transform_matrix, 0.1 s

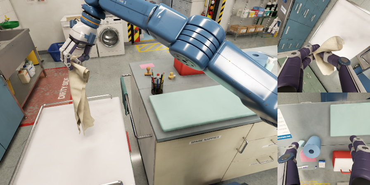R 546 -225 422, 0 0 -100, 0 100 0, 126, tips 0 -75 146, 12 74 147, -12 74 147. L 410 801 427, -7 52 -85, 57 -68 -47, 0, tips 0 -4 142, 12 -17 145, -12 -17 146. Camera -136 678 676, 79 -15 -59, -21 -98 -3
right matrix: -1.000 0.000 -0.003 0.546 0.000 1.000 0.000 -0.225 0.003 0.000 -1.000 0.422; gripper: 0.126; thumb: 0.000 -0.075 0.146; index: 0.012 0.074 0.147; middle: -0.012 0.074 0.147
left matrix: 0.817 0.572 -0.072 0.410 0.519 -0.676 0.524 0.801 0.251 -0.465 -0.849 0.427; gripper: 0.000; thumb: 0.000 -0.004 0.142; index: 0.012 -0.017 0.145; middle: -0.012 -0.017 0.146

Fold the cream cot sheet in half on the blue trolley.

right matrix: -1.000 0.000 -0.002 0.547 0.000 1.000 0.000 -0.225 0.002 0.000 -1.000 0.422
left matrix: 0.817 0.572 -0.072 0.410 0.519 -0.675 0.524 0.801 0.251 -0.465 -0.849 0.427; thumb: 0.000 -0.020 0.131; index: 0.012 -0.002 0.139; middle: -0.012 0.000 0.139
